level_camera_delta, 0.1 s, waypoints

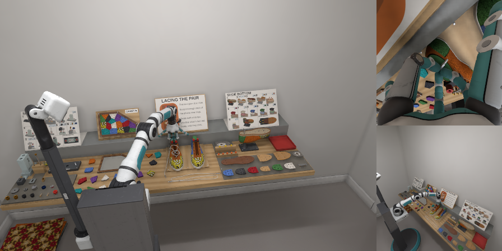R -167 1084 1556, 0 100 0, 5 0 -100, 4, tips 0 -10 133, 112 -37 130, 7 8 133, -7 8 133, -113 -37 129. Base. Camera 1203, -3 53 85, 100 5 0

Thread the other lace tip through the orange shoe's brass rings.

R499503500500500500496t500499499i500501500m500501501r505496502l500500500 B500500500
